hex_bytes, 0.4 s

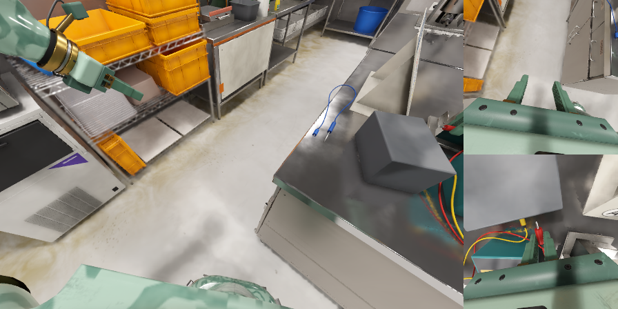R 585 299 320, -3 100 1, 30 0 95, 13. L -254 231 382, 38 80 46, 77 0 -64, 50. Base. Camera 427, 0 79 61, 100 0 0

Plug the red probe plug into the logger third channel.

7F37F99C07E17E97FFFFF8008008008008008008C3800800800
